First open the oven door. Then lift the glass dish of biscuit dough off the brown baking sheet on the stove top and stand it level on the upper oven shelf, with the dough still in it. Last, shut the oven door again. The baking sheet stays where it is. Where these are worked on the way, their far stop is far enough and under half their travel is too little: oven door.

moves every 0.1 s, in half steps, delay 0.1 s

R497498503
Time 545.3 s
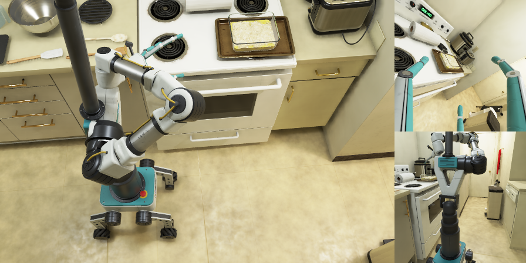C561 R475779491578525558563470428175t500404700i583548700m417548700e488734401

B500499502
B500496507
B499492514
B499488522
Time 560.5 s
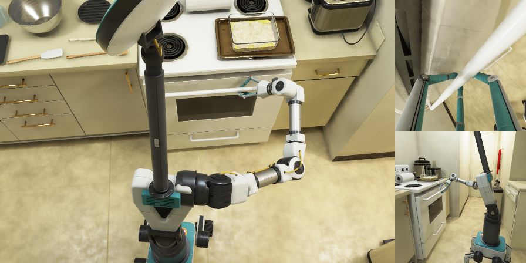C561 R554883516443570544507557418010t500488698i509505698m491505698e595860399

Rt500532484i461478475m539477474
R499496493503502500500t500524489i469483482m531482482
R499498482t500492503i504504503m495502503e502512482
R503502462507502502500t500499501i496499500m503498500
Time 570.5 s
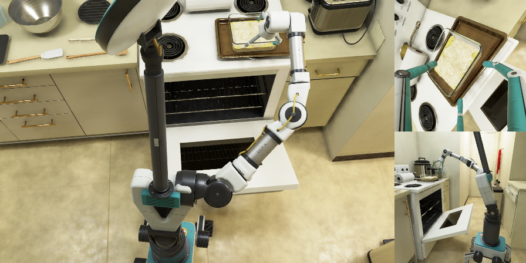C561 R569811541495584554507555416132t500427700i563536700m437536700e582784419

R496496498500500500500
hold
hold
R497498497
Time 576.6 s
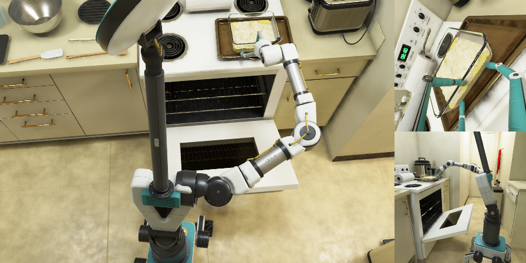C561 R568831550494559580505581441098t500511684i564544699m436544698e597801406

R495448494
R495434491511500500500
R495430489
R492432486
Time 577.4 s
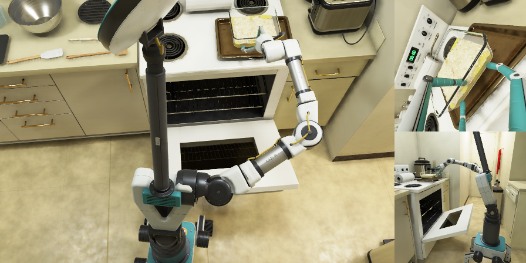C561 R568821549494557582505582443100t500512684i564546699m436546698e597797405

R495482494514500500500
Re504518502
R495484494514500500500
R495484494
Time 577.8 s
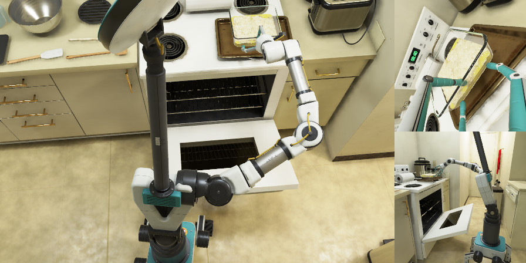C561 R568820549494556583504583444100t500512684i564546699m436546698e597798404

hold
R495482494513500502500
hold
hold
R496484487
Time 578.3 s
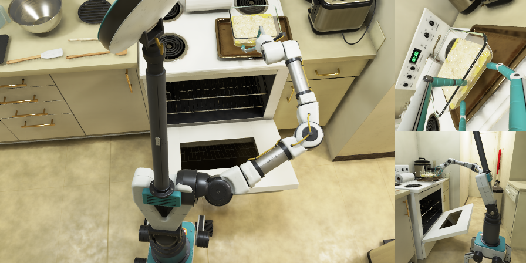C561 R568820549494555583504583445100t500512684i564546699m436546698e597798404

R498482480
R501482463
R504480446e521518470
R507482425e528522451
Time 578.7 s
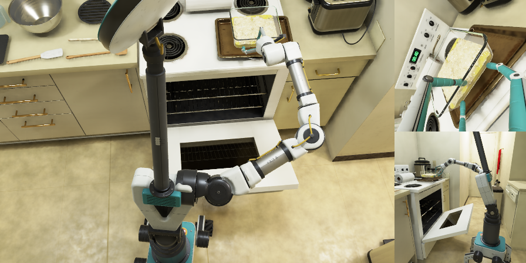C561 R568820547494555583504584445100t500512684i564546699m436546698e598798402

R508482410508498500500e530528439
R512482393e536534425
R513480383e534538413
R515480376510498502500e533544409
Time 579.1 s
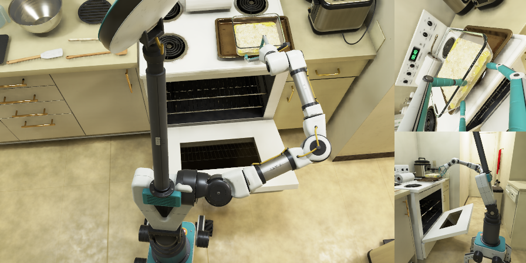C561 R571820533494556583505583444100t500512684i564546699m436546698e603801393

R515480373e527548406
R515484373507498502500e523550410
R515484373
R515484373
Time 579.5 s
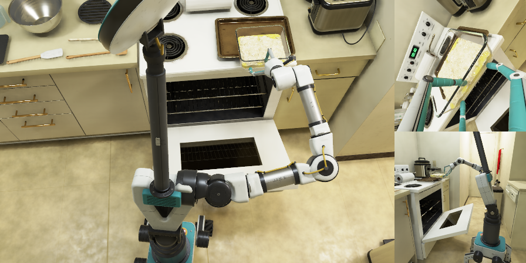C561 R574819514494557582504582443100t500512684i564546699m436546698e608807377

R514486372508500500500
R511496374
R509510379
R506530387507498502500
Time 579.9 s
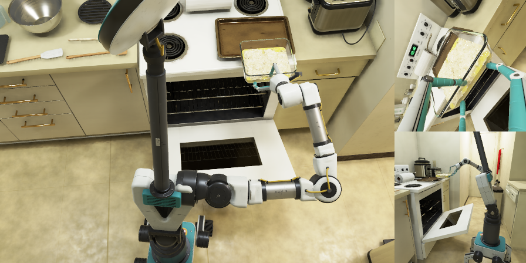C561 R578820494494557582504582443100t500512684i564546699m436546698e611816362

R503550398
R497572418507498502500
R491588437e483558420
R486598459
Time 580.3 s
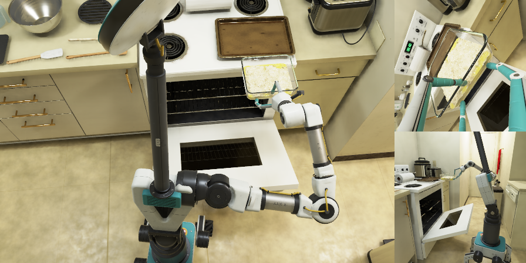C561 R579831479494558581504582442100t500512684i564546699m436546698e610828347

R482604475508500500500
R482600484
R479598487
R478604491
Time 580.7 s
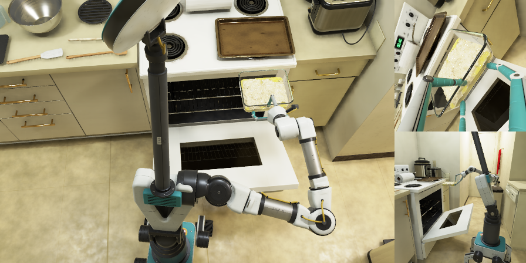C561 R577850475494559581504581442100t500512684i564546699m436546698e607835337

R478608494
R479608495
R478606494
R478606494
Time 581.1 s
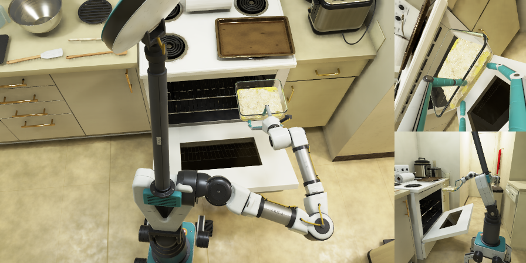C561 R575870475494559581504581442100t500512684i564546699m436546698e605837332

R476606495
R473604501
R470602509
R465598522
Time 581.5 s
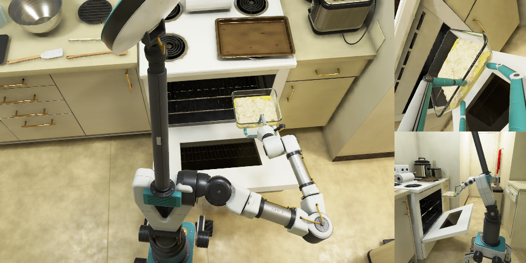C561 R572889475494559581504581442100t500512684i564546699m436546698e604839331

R461592531
R455578542e534428627
R456562550508498500500e537392662
R453546558e525366696
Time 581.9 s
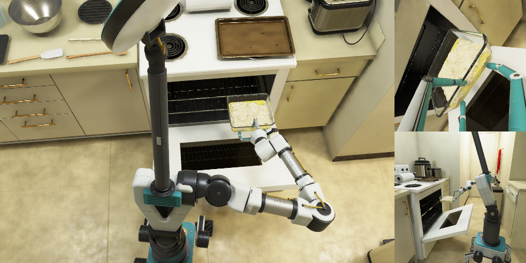C561 R567906481495559581504581442100t500512684i564546699m436546698e608838342

R446534568
R450522578
R455508595i498486501m503485502
R443500600i496477500m504476502
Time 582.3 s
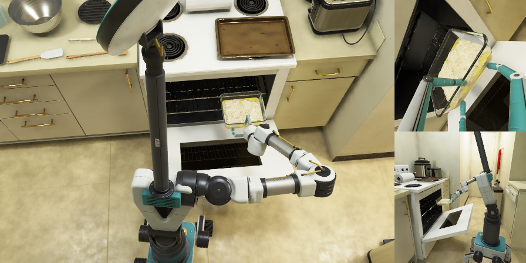C561 R559914492493559580505581441101t500512684i564546699m436546698e610821370

R439490604i493474501m510472503
R440482609i485470504m514470504
R440478609i485470504e437446661
R443482606e429450652
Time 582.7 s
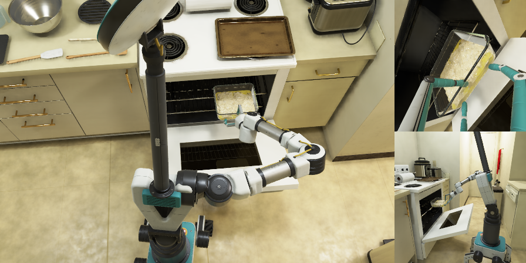C561 R550915509493559580505581441106t500515683i564551696m437551697e606821392

R449484606e425458636
R460474612e429476608
R469476604e435494586
R477484601e440506576
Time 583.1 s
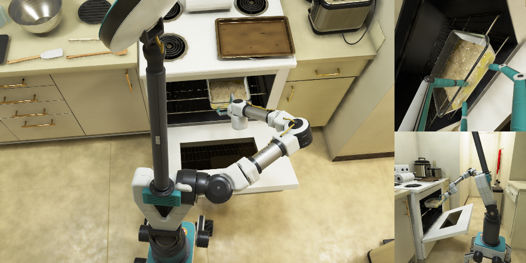C561 R541915527493559581504581442106t500515682i564551696m437551697e594813416

R486490601e441512572
R493488600e443516568
R493482595507500499500e443514562
R493484586e445516555
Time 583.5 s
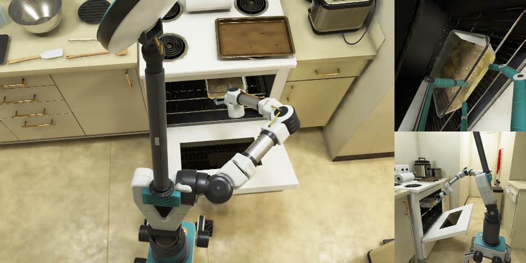C561 R539916544493559581505581441106t500515682i564551696m437551697e583810429

R492488568e459530541
R494496549e475544529
R496502528506500500500e491550517
R500506511e497544511
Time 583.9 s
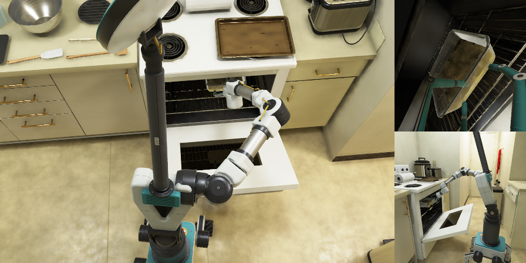C561 R538917555493559580505581441106t500516682i564551697m437551697e573810437

R499506501e501538504
R497504497506500500500e501534504
R497504494e503532503
Re506534500
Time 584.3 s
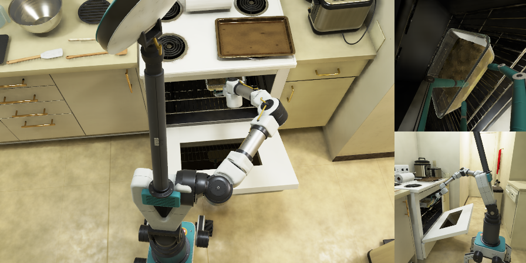C561 R538919556493560580505580440104t500515682i563548697m437549697e572812439

R497502497e510536499
Re511536498
Re514536495
Re511536495
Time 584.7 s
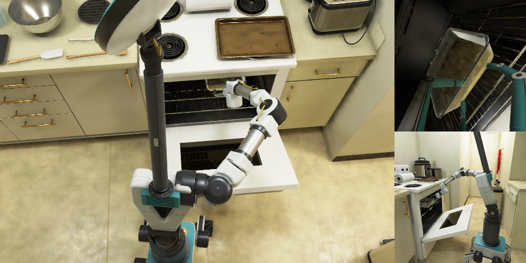C561 R538919556493560580505580440101t500513683i563546697m437546698e571812439

Re511536495
Re498520504
Re498520504
Rt500476511i506503501m494503501e498520504
Ri504503502m496503502e498520504
Rt500475511e498518504
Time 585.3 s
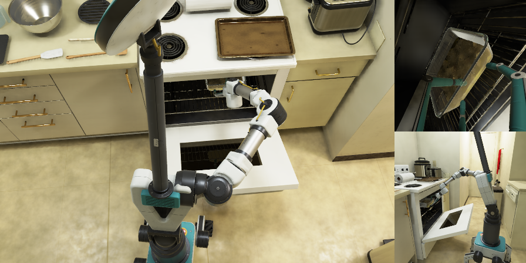C561 R538919556493560580505580440095t500503688i565545699m435546699e571812439

Rt500474508i506505500m494506500e493510507
R497502500493500498500t500474506i509504499m490504499e487502510
Rt500477503i509500500m491499500e484498512
Rt500484500i506496500m494495500
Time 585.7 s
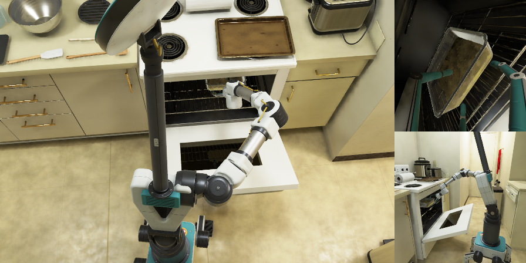C561 R538920556494560580505580440131t500466699i574552699m425551699e572815438

Rm495493500
hold
R499494499t500503500i501499501m500499500
Rm502502500
Ri500499500m504503500
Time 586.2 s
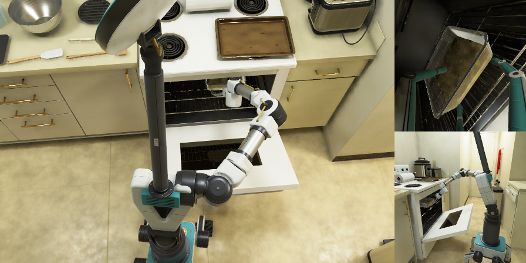C561 R538921556494562579505579439140t500455699i579548699m419545699e571814439

Rm502502500
Rm499500500
hold
Rm499499500
R500496497
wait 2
Rt500502500
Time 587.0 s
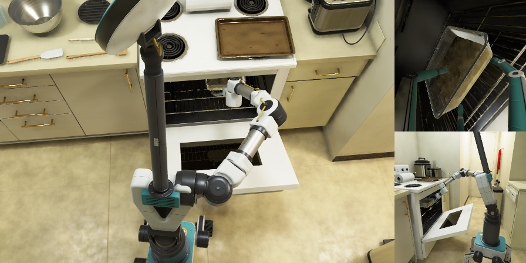C561 R538920556494561579505579439138t500458699i579547699m421547699e571814439

R499496499t500503500m500499500
R500494494t500503500i496497500m503497500
R499492482t500505500i491494500m508494500
R501488463503500500500i489493500m510493500
R502480435i489493500m510494500
R506474410i489493500m510494500
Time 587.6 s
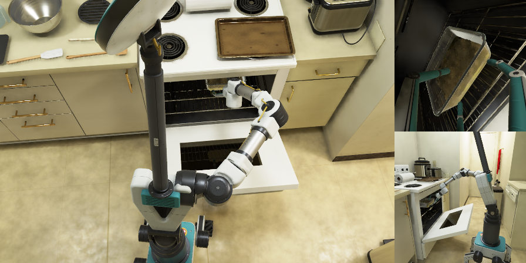C561 R538920554494561579505579439119t500464699i570541699m429541700e574814437

R506468393506500500500i489493500m511494500
R508466383i489493500m511494500
R509466379i489493500m511494500
R516466377503500500500i489494500m511494500
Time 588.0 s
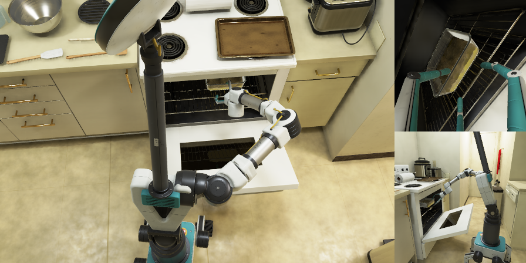C561 R540916539494560580505580441097t500465699i555532699m443533699e587814425

R527466373i489494500m511494500
R539470372i489494500m511494500
R552472369i489494500m511494500
R561472369497500500500i490494500m510494500
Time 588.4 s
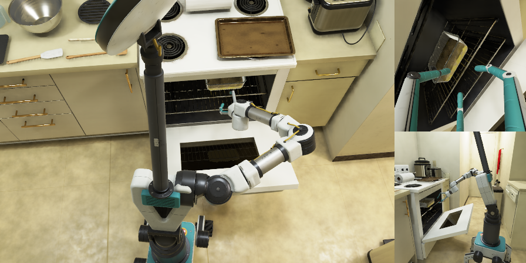C561 R544911519494559581505581441075t500465699i541523699m457525699e599814408

R566474366i496498500m504497500
R566474369494500500500i497498500m504497500
R568478370494500500500t500504499i495497499m505497499
R562478373t500500501i498499500m502499500e507606271
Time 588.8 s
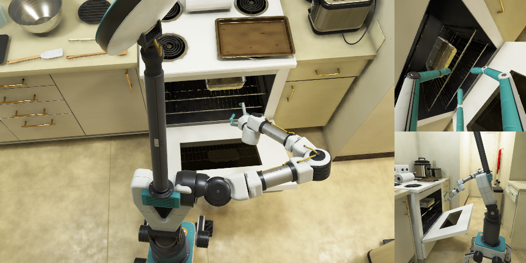C561 R555907498494560580505580440062t500465699i532519699m466519699e609816380

R560478375496500501500t500505499i494496499m507496499
R559480373497498503500t500498501i501501501m500500501
R562484367499496501500e430594283
R562490362501494501500e409576289
